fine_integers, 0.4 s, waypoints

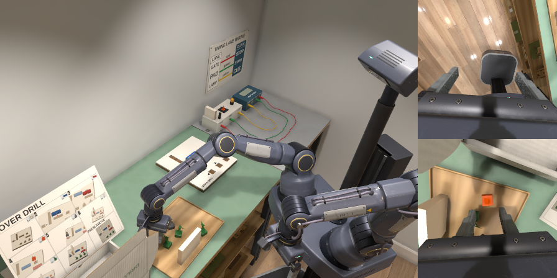R 663 -204 89, -1 0 -100, 79 -61 -1, 44. L 408 180 321, 0 0 -100, 0 -100 0, 110. Base. Camera 941 639 1236, -39 -70 -60, -90 42 10
66294,-20426,8931,-28138,-13897,122,4400,40810,17981,32064,-31415,1,28,11000,0,0,0

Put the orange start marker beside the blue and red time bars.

66477,-20246,2459,-28189,-13880,-55,4400,40809,17965,32070,-31417,1,16,11000,5,-1,2
